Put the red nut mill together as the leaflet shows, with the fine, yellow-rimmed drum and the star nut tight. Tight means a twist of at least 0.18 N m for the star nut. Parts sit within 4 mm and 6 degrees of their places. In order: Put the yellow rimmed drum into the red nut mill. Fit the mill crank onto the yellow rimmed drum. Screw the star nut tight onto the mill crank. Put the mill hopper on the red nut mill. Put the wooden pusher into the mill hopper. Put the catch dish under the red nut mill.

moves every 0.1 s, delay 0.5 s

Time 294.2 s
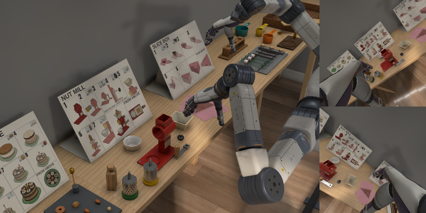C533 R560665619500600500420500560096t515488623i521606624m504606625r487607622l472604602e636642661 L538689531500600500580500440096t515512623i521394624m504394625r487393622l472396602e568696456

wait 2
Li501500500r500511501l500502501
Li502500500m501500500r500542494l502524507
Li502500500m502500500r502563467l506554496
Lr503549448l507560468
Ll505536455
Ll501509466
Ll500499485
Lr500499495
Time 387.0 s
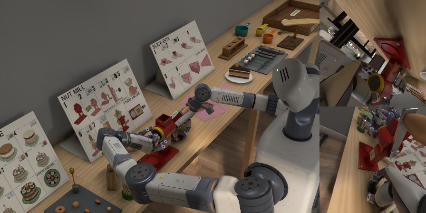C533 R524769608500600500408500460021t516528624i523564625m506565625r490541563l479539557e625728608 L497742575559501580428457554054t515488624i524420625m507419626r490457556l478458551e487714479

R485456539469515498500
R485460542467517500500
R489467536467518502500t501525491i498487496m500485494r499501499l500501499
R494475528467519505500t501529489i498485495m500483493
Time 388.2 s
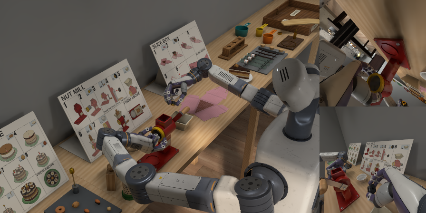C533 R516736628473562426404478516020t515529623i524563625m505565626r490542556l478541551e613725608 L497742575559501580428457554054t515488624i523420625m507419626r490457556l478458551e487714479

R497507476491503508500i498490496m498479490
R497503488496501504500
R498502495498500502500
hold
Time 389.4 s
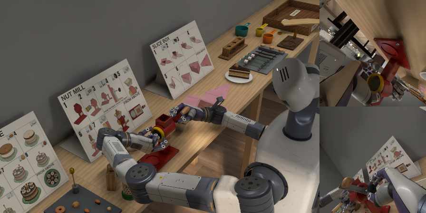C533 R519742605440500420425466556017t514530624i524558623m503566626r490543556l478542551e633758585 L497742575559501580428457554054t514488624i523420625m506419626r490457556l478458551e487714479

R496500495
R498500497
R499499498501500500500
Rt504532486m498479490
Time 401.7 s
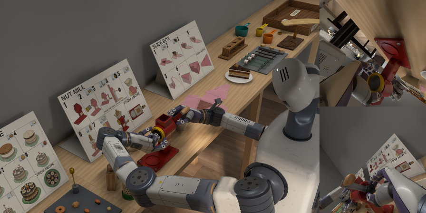C533 R516742601440500420424467556022t515528624i524565626m506566625r490540565l478539559e633757585 L497742575560501580428456554054t516488624i524419626m506419626r490457556l478458551e488718479

R500500500471500459500l500500498 L500500501529501541500
R500501500471500459500 L500499501528501541500e491498465
R500501501470500456500r500501498l500501498 L500500501530500543500
R500501501469500454500 L500500501531500545500
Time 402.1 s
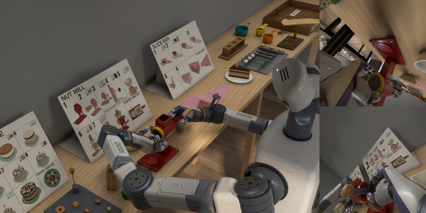C533 R516742601441500420420490559020t515529624i524564625m505565625r490540561l479540556e639750592 L497742575559501580438436547054t517488624i524419626m506419626r490457556l478458551e485716473

R500501501468500453500 L501500500532500546500e498504470
R500501501467500454500r500501499l500501499 L500500500532500546500e499502476
R500501501470500457500 L501500500530501542500e505517481
R500500501473500461500 L502500500527501538500t500468494e515541485
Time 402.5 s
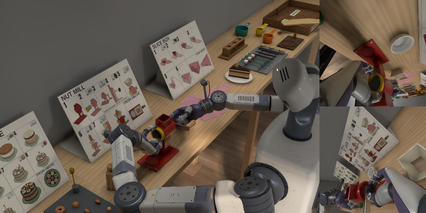C533 R516742601441499419432555549020t515529624i524564625m505565625r490540559l479540553e642725608 L497742575560501580485402513054t516488624i524420625m506419626r490457556l478458551e480716458

R501500500475500464500r500501499 L501500500525500535500
R501500500476500467500 L501500501524500533500
R501500500479499471500 L501500501521500529500
R500500500484499479500 L500501501516499521500
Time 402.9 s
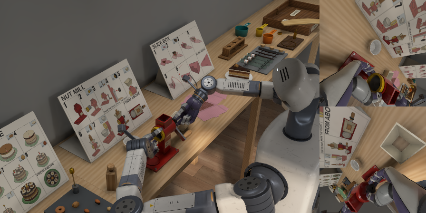C533 R516742601440500420483598512020t515529624i524564625m505565625r490541557l478541552e629714613 L497742575559502581546417468054t516488624i524420625m506419626r490457556l478458551e478717446

R501500500490500487500 L501500500510499513500
R501500500495500494500 L501501500505499506500
hold
Lt500468493
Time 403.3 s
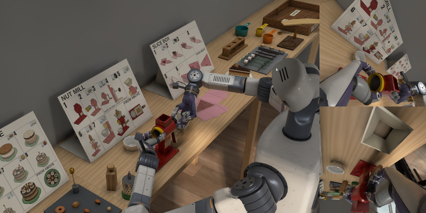C533 R516742601440501420533591476020t515529624i524564625m505565625r490542556l478542551e613712613 L497742575560502580575465444054t516488624i524419625m506419626r490457556l478458551e485733441

hold
Rt503531488i497484495m500485494
Rt501514496i499493498m500494498 L500501501
Rt500499500i500501500m500501500 L500501501499500499500
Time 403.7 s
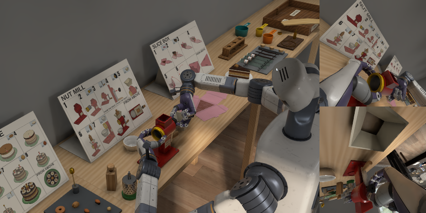C533 R516742601440500420552577462020t515529624i524564625m505565625r490542556l478542551e605712611 L498742575560502580580492441054t515488625i524419625m506418626r490457556l478458551e491742440

R501500500500500501500t500497500i500503500m500503500
R501500500501500502500t500496500i500504500m500504500 L500501501498500498500
R501499500507500509500t500494500i500506500m500506500r500500503l501498502e514496504 L500501501493500490500
R501499500513500519500t501495500i500504500m501503500r500499504l501498503 L500501501486499480500
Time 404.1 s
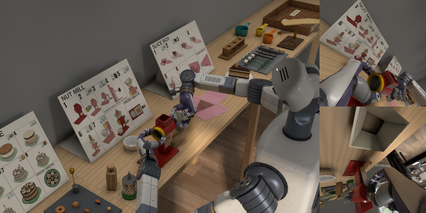C533 R516742601441500419552577462020t514529624i524564625m505565625r490542556l478542551e604713611 L498742575559501580580492441054t514488624i524419625m506418626r490457556l478458551e491743440

R501499500520500529500t501498500r500497504l500498506 L500501501479499471500t504469493
R501500500524500535500r500499505l500499505 L501501501475499465500
R501500501527500537500t500501500e545502504 L500501501473499462500
R501500501527501538500r500501503l501500502 L500501501472499461500e486466515
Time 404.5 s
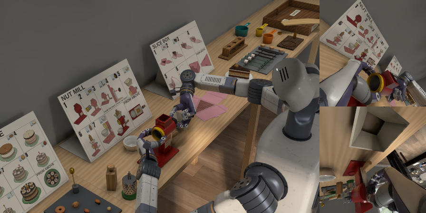C533 R516742601441500419551577462027t514525624i524567626m505568625r490542556l478542551e605713611 L498741575560502580580491441054t513487624i524419625m506418626r490457556l478458551e491742440

R501499500527501538500r500500502l501500502 L500501501472500462500
R501500500529500541500r500500502 L501501501471501459500t505469494i498516498
R500500500531500544500l500500501 L500501501469500456500
R500500501531501544500 L501500501469500456500
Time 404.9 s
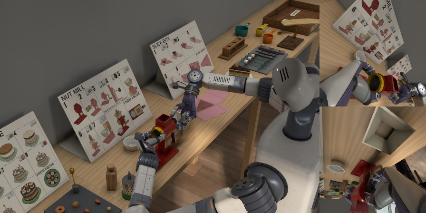C533 R516742601441500419520597485035t515521624i524571626m506572625r490540561l478539557e617713613 L497742575559501581570450449054t513488624i524419625m507418626r490457556l478458551e483729442

R500500500529501542500 L501499501470500458500
R500501500528500542500r500499501 L500500501471500459500
R500501500528500541500 L500500502471500459500e509495539
R501501502527501539500 L500500502472500461500
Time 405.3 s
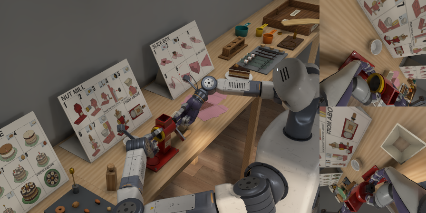C533 R516742600441500419467591524034t515522624i524571626m506572625r490541565l479539559e634715612 L497742575559501581530407480054t514488624i524420625m507418626r490457556l478458551e479719448

R501501501524501536500e484560457 L500500501475499464500
R501502501520501531500 L501500501479499470500
R500502501514501523500 L501501501485500478500
R500501500509500514500 L500501502490500486500
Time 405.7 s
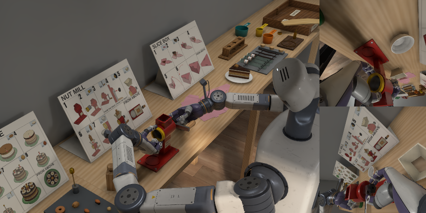C533 R516741600442500419425540554034t515522624i524571626m506571625r490540566l479539560e643729605 L497742575559502581472407522054t515488624i524419625m506418626r490457556l478458551e481718461

R500501500504500507500 L500501502495499493500
hold
hold
L501501501500500500500
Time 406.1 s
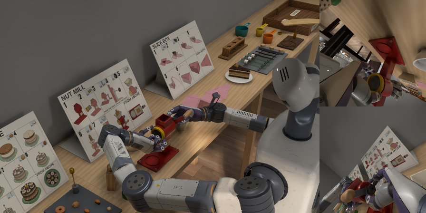C533 R516742601441501419421481558034t515522624i524571626m506571625r490540566l479539560e637752590 L497742575559502581434444550054t515488624i524419625m506418626r490457556l478458551e486717475

Rt500503500i500496500m500496500
Rt500507500i500493500m500494500
R501499500500500499500t501512497i499493498m500494498r500501498l500500499 L500501502
Rt500504500i500494500m500495500r499500500l501500500 L500501502501500501500
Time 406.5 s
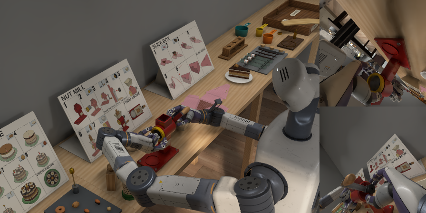C533 R516742601440500420425465556034t515522624i524571626m506571625r490540566l479539560e633757585 L497742575559502580428457554054t515488624i524419625m506419626r490457556l478458551e488718479

R500500501499500499500t500504499i500497499m500498499
Rt502518495i499490497m500491497r500500498l500500498
R500500500499500498500t504532487i498484494m499486493 L501501501501499502500t501468493i498517497
R501500500494500491500t505536485i497482494m499484493r500500497l501500497 L501501501506499509500
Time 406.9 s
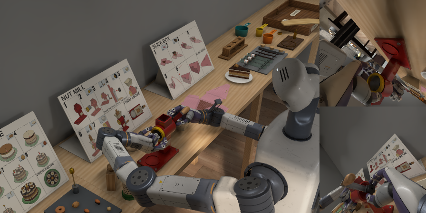C533 R516742601440500420425466556025t515526624i524567626m506567625r490540566l479539560e633757585 L497742575560501580428457554054t516488624i524419625m506419626r490457556l478458551e488718479

R501500500487500482500t505535485m499483493r500500497l501501497e520475523 L501501501513500518500
R500499500480500472500r500500497 L501500501520500529500
R500499499475499464500i497482493r500500497l500500498 L501500501525500536500
R500499499472499460500r500500497l500500498 L501500501528501540500e486496464
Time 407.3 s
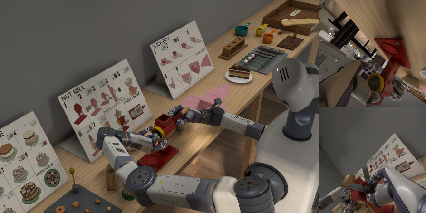C533 R516742601440500420424467556022t515528624i524564625m506565625r490540565l479539558e633757586 L497742575560501580428456554054t516488624i524419625m506419626r490457556l478458551e488718479

R501500500471500459500 L501500501529501541500
R501500500471501458500r500501498l500501498 L501499501529501542500
R500500500470501456500 L501500500530500543500
R500500501468500454500 L500500501532500546500
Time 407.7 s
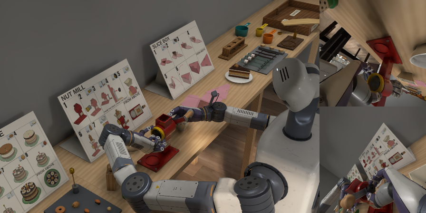C533 R516742601441500419419502559020t515529624i524564625m505565625r490540561l479540555e640747594 L497742575559501581445427541054t515488624i524420625m506419626r490457556l478458551e485718472

R500500501467500453500r500501499l500501499 L500500501533500547500e499507470
R500500501468500454500 L500500500532500546500
R500500501469500456500e454488503 L502499500531501544500e510528480
R500500501470499459500r499501499 L502500500529501541500
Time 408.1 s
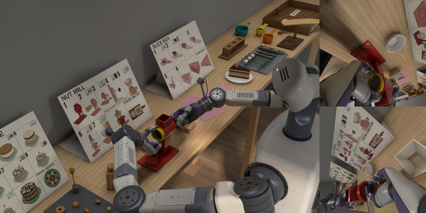C533 R516742600441500419439566544020t515529624i524564625m505565625r490541558l479540553e642722609 L497742575560502580497400505054t515488624i524420625m506419626r490457556l478458551e480717457

R501500500474499463500 L501500500526500537500
R501500500477499467500 L501499500524500533500t497468493
R502499499482499475500t514535485i497484494m499481491r500501499 L501499500519499526500
R503499499487500483500 L501499500513499518500t494467492
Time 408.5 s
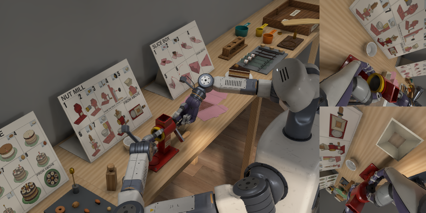C533 R516742601440500420496600503020t514529624i524564625m506565625r490542557l478541551e628713613 L497742575559502580555426461054t516488624i523420625m506419626r490457556l478458551e479720445

R503499499493500491500t517534485m499479491 L501499500507499510500
hold
Rt520534485i496487495 Lt493467492i500518497m502517495
Lt492467492
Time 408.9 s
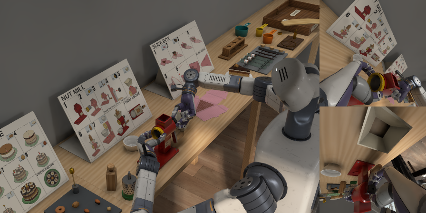C533 R515742601440501420543585469019t506530623i524561624m506567625r490542556l478542551e610711613 L497742575560502580578477442054t519488625i523419625m505419626r490457556l478458551e487736440

Rt521534485
L501499500501500501500t492467492
Rt521534485m501480491
Rt512520494i497492497m501489495 Lt492468493
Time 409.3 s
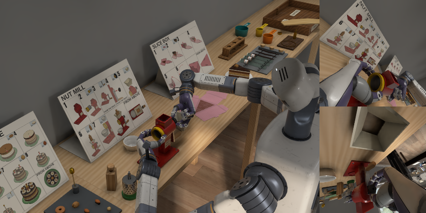C533 R515742601440501420552577462018t505530623i525560624m505567625r490543556l478542551e604711611 L497742575560502580580491441054t519488624i522419625m505419626r490457556l478458551e491742440

Rt500502500i500499500m499499500
Rt499498500i500502500m499502500
Rt500497500i500504500m499503500 Lt496469493i499516498m500516496
R504500502t503491500i500509500m499508500r500499502l500500502
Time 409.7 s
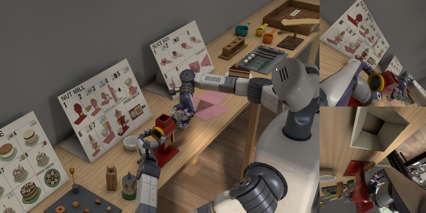C533 R515742601440501420552577462019t507530623i525561624m505566625r490543556l478542551e604711611 L497742575560502580580490441054t517488624i523419625m506419626r490457556l478458551e491742440

R508500509t506478500i501521500m500520500r500498504 Lt503469494i498515498
R512499518502500500500t506471501i499533500m501527500r500499503l501498505
R517498527508499499500t505475501i498530500m501527499r500499506l500499503 Lt505470494
R515496529516498499500t503483499m501515499l501497504e505480506 L501502500
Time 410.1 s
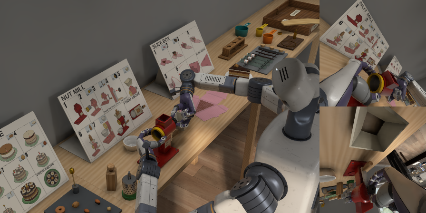C533 R516742601440500420552577462023t505527623i526563625m505568626r490543556l478542551e604711611 L497741575560502580580491441054t510488624i524420625m508418626r490457556l478458551e491742440

R507494523525496497500t502493499r500499505l501499503
R498491515532495496500r500500502 Lt505469494m499518496
R494491511535495496500t501499500r500500502l500500501
R494492510535495496500l500500501
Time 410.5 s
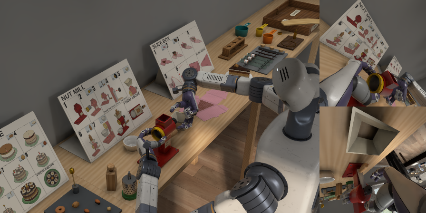C533 R520742606440502420552577463076t512502625i525593626m506593626r490541560l478540555e606711611 L497741575559502581580492441054t510488624i525420625m508418626r490457556l478458551e491743440

R494493510535494496500 L501501500
R495495510535493496500 Lt505468494
R497497511535493496500e496479500
R499500512535493495500e497482499
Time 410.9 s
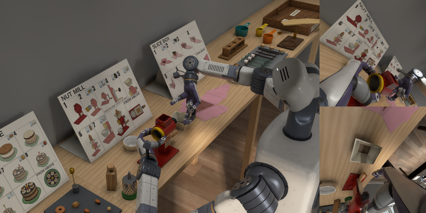C533 R522740614446534423557582496096t514491624i524604625m506603625r490540565l479539558e607702613 L497742575559502581580492441054t512488624i525420625m508418626r490457556l478458551e491743440

R502502513535492496500e499483499
R505506514534492496500e502491500
R507509516535491496500e503493500
R508514515533492496500 Lt503467492i497517497
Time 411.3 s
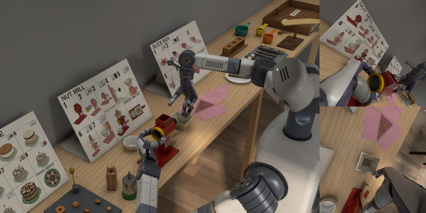C533 R520740620455570445560569540096t515490624i524604625m506603625r490540566l479539559e607692614 L497742575559502581580492441054t513488624i525420625m508418626r490457556l478458551e491743440

R508519512529492497500
R506519509522494498500
R505518505515496499500 Lt503466492i498518497m499519495
R502512502509498500500
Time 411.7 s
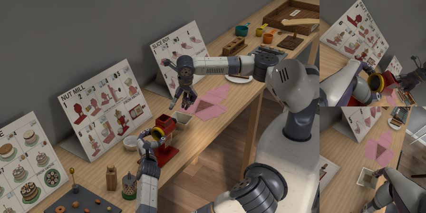C533 R522741627465592480557537573096t515490624i524604625m506603625r490540566l479539559e607686614 L497742575559502580580492441054t515488625i525420625m508418626r490457556l478458551e491743440

R500506500504499500500
R500502500 Lt503467492i498517497m499518495
Lt503468493
hold
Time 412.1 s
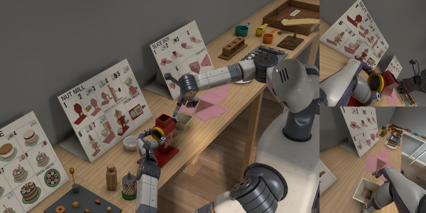C533 R525749632470595512550505586096t515490624i524604625m506603625r490540566l479539559e607687614 L497742575559502581580492441054t515488624i524419625m507418626r490457556l478458551e491743440

hold
R501507500 Li499516498m499517496
R501514500
R500520500
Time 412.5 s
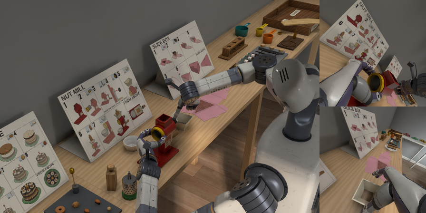C533 R525751633470594517549500587096t515490624i524604625m506603625r490540566l479539559e607688614 L497742575559502581580492441054t515488624i524419625m507419626r490457556l478458551e491743440

R500521500 Lt502469494
R500518500
R500511500
R500505500
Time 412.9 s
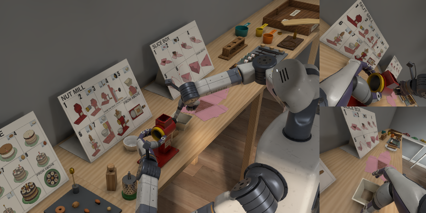C533 R525753633470594517549500587096t515490624i524604625m506603625r490540566l479539559e607689614 L497742575559502580580492441054t516488624i524419625m506419625r490457556l478458551e491743440

Re500497500
Lt502468493m500517496
hold
hold
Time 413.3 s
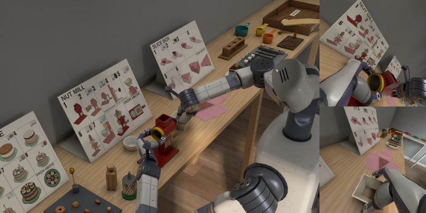C533 R525760633470594517549500587096t515490624i524604625m506603625r490540566l479539559e606693614 L497742575559502580580492441054t516488625i524419625m506419625r490457556l478458551e491743440

Rt500513500i500489500m500488500 Lt500483498i499508499m500509498
Lt499500500i499500500m499500500
Rt500511500i500490499m500488500 Lt500502500i500498500m500498500
Rt500501500m500495500 L500500499t500504500i500496500m500496500
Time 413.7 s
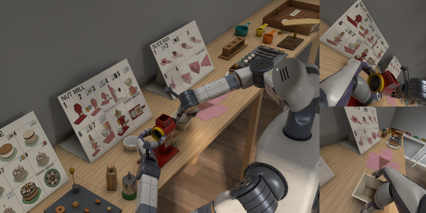C533 R525761633470594517549500587096t515490624i524604625m506603625r490540566l479539559e605692614 L497742575559502580580492441054t515488625i524420625m506419625r490457556l478458551e491743440

Rt500502500i500499500m500499500 L495500493t500510500i500490500m500490500r500501502l500501501
Rt501518500i500493501m500495500r500500499l500500499 L489497484499500501500i500489500m500489500r500500504l500500503
Rt502534497i499486501m500487498r500500497l501500498 L484487472494499508500t500505500i500495500m500495500r500501504l500501503
Rt503542493i499479500m500480497l501501497 L483473464488499515500m500501500r500501503l501502505
Rt502539493i498478499r500500497 L485457462482499521500t500499500r500503504l501501503e472434465
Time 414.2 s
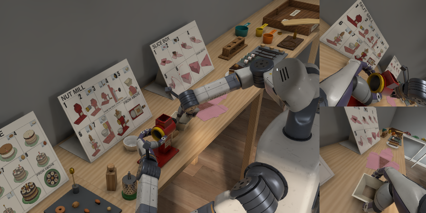C533 R525761633470594517549500587074t515502624i524593625m506591625r490540566l479539559e605692614 L497742575559502580580492441058t515490625i524418625m506417626r490457556l478458551e491743440

Rt502536494i498477499r500500497l501500498 L489447463479501524500i500501500r500502504l500500503e476425470
Rt502532496i499480500m499481497r500500497l500500498 L492446466478504524500l500500502e481419476
R501499501t502528497i499483500m500485498r500500497l500500498 L491452469478506522500r500500502e489425482
R500492500t502524497i499485500m500487498r500500497l500500498 L488460472479508520500r500500502
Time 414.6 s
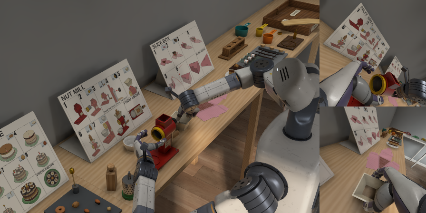C533 R525761633470594517549500587070t515506624i524592625m506590625r490540565l479539558e605692614 L494740569559507581581493442077t515499625i524407625m506406626r490458560l478459554e488738434

R499483500500498500500t502522498i499486500l500501498 L486466475479511519500l501500501
R498470497500492500500t501521499m500488499r500501498l500501498 L483474478480513519500
R496456494501485501500t501520499i499489500m500489499r500501498 L481481481480516519500
R491445486501476501500t501519499m500490499l500501499 L478492483481519519500l500501501
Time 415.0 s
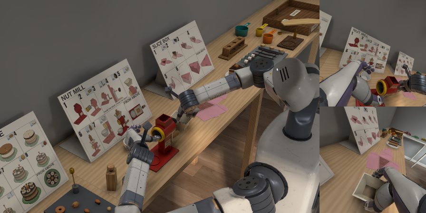C533 R525761633470594517549500587069t515507624i524592625m506589625r490540561l479539555e605692614 L488723554551544574581504442075t515498625i524408625m506409626r490460564l478460558e478710422

R486441477501469501500m499491499r500501499l500501499e521474501 L475502486483521518500
R481439469501465500500t501518500e519475500 L471515489485524518500
R480442463501464500500i499490501m500491499r499501499e513477498 L469526492487526518500
R479447457501464500500r499501499e509481498 L469537496490527518500
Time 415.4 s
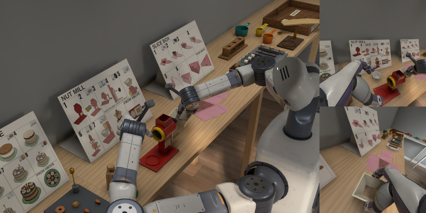C533 R525755632470594515545500589069t515505624i524591625m506589625r490540558l479540552e607689614 L482710543542575551571507430074t515498625i524409625m506409626r490460566l479460559e477689419

R479452453500463500500t501521499i499489501m500490499e503483497 L471545498493527518500
R479459447500462499500t502526498i499485500m500487498e497486497 L475548500496526516500
R479468444500462499500t502530497i499484500m500486498r500501500e490489496 L480546501498523514500
R481485448499465499500m500485498e488495497 L487534501499516510500
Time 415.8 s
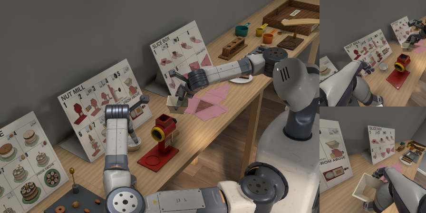C533 R519731623465593504507499600070t515505624i524591625m506589625r490542557l478541551e616680615 L471711536530593520546504411074t515498625i524409625m506409626r490460566l479461560e476685424

R485499457498469499500t502529497m500486498 L494522500500510507500
R492510473498478499500t502527497i499485500 L498509500500505504500
R497515488499487500500t502526498i499486500m500487498 L501504500
R499512496t502524498m500488498
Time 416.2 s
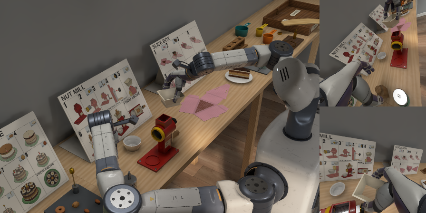C533 R511712604468594487456498590070t515505624i523591625m506589625r490542556l478542551e617673613 L459728534511599501510500400074t515498625i524409625m506409626r490460566l479461560e475691431

Rt501523499i499487501m500489499
Rt501522499i499488500
R500500500500500500500t501521499
Rt501523499
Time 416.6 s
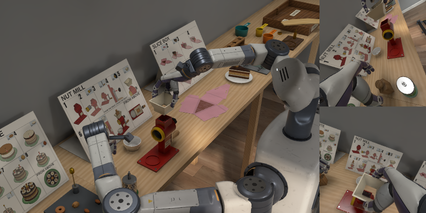C533 R505709586478594474423500564069t515506624i524591625m506589625r490543556l478542551e612672613 L455738534500600500493500400074t515498625i524409625m506409626r490460566l479461560e475695433

Ri499487501
hold
R500502500 L499503500t500496500i500505500m500505500
R500505500t502528497i499484500m499486498 L499509500
